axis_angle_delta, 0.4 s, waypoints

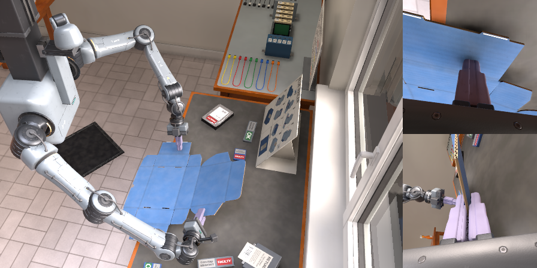R 655 -254 854, 19 96 -20, 43 -27 -86, 7. L 510 147 780, 11 -43 -89, 99 -6 15, 0. Base. Camera 729 -1125 2310, -6 67 -74, 100 9 0

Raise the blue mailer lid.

right position: -1.1 0.1 -0.5; rotation: 0.11 -0.98 0.13 12.0; gripper: 0.0
left position: 1.6 0.0 -1.5; rotation: 0.12 -0.95 0.28 0.8
base: 0.0 0.0 0.0
